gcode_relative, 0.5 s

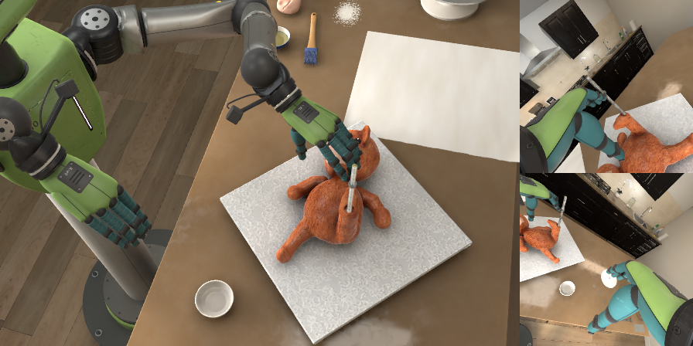R 443 -127 422, 0 0 -100, 100 8 0, 96, tips 15 -12 123, 21 106 124, 4 106 125, -13 107 122, -28 104 102. L 644 202 281, 34 -5 -94, -93 15 -34, 96, tips 15 12 123, 21 -106 124, 4 -106 126, -12 -107 122, -28 -104 102. Camera 916 -314 1183, -35 41 -84, 83 55 -8

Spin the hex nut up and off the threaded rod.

T1 G91 G1 X-0.2 Y0.3 Z0.0
T2 G91 G1 X-7.1 Y-44.8 Z0.9
